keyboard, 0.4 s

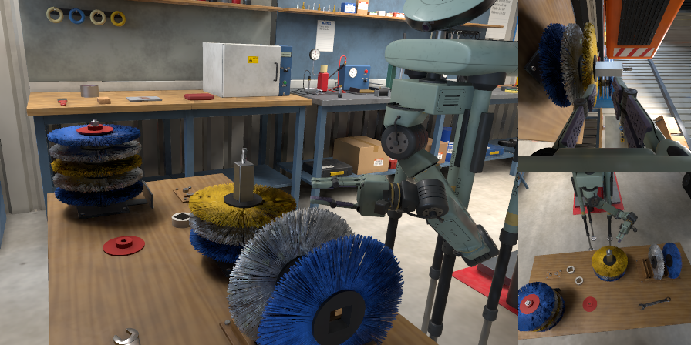R 148 319 864, -100 0 9, 0 -100 0, 28. Base. Camera 502, 1 31 95, 100 -4 0

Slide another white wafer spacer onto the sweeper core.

> a1 r5 w6 k1 l1 z40
